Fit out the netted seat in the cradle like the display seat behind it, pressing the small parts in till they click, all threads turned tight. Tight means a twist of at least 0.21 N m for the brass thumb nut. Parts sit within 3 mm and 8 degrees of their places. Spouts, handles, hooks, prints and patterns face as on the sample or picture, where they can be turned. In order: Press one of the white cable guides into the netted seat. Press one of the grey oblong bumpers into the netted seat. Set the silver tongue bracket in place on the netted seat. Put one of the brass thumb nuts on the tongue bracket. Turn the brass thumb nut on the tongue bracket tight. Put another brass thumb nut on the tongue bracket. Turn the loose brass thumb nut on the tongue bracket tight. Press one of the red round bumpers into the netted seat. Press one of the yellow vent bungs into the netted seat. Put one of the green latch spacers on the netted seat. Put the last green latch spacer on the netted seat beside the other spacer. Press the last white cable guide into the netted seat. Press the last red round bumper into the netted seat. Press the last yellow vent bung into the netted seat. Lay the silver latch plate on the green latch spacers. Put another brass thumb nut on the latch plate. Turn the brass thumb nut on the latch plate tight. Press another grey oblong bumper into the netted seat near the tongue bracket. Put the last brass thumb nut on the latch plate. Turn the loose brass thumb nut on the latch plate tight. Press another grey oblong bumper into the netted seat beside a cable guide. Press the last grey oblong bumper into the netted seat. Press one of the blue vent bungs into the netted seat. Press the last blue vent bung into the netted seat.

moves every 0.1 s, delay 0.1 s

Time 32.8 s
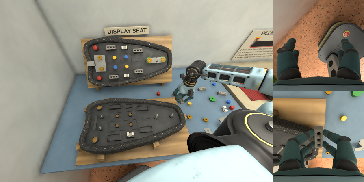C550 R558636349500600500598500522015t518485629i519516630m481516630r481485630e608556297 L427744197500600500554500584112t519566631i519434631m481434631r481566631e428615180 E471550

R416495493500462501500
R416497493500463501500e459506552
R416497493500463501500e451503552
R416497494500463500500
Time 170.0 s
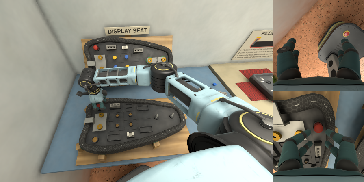C550 R450635342499600509493491599036t518474631i519526631m481525631r481475631e528571329 L427744197500600500554500584112t519566631i519434631m481434631r481566631e429615180 E471550

R574494507498517500500
R581499507498519500500i500501500
R584502507498520499500
R585502507498520499500
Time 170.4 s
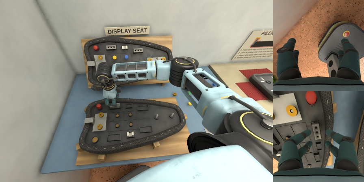C550 R469633344500600508508492599036t518474631i519526631m481526631r481475631e545570332 L427744197500600500554500584112t519566631i519434631m481434631r481566631e428615180 E471550

R585502507498520499500
R585503507498520499500
R585503508498520500500
R585503508498520500500
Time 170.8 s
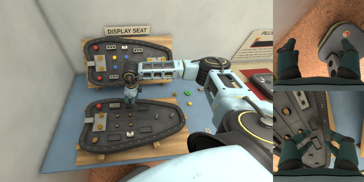C550 R496633346501600506530494595036t518474631i519526631m481526631r481475631e570568328 L427744197500600500554500584112t519566631i519434631m481434631r481566631e428615180 E471550

R585502507498520500500
R584502507498520500500
R584502507498520499500
R584502507499520500500
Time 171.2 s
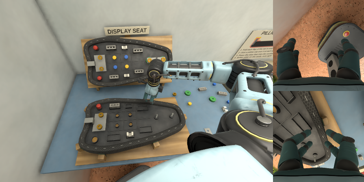C550 R526634349501600504553496585037t518474631i519526631m481526631r481475631e595562314 L427744197500600500554500584112t519566631i519434631m481434631r481566631e428615180 E471550

R584503508499520500500
R583506507499519500500
R582510507499519500500
R581514507499519500500
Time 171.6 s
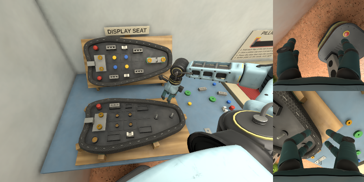C550 R554636352501600502570498571037t518474631i519526631m481526631r481475631e607555300 L427744197500600500554500584112t519566631i519434631m481434631r481566631e428615180 E471550

R581519508499520500500
R579522507499520500500
R574522507500518500500e507497487
R565522506500516500500
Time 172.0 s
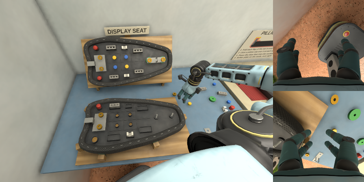C550 R580642355500600500584500554037t518474631i519526631m481526631r481475631e610552294 L427744197500600500554500584112t519566631i519434631m481434631r481566631e428615180 E471550

R546525504501511500500
R527529502
R512526500
R504519500500501499500
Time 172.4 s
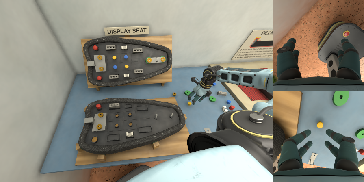C550 R594651356500600500590500543037t518474631i519526631m481526631r481475631e609554295 L427744197500600500554500584112t519566631i519434631m481434631r481566631e428615180 E471550

R500511499
hold
hold
hold
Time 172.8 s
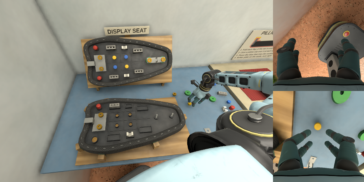C550 R595655356500600500590500543037t518474631i519526631m481526631r481475631e609555296 L427744197500600500554500584112t519566631i519434631m481434631r481566631e428615180 E471550

hold
hold
hold
R498499500
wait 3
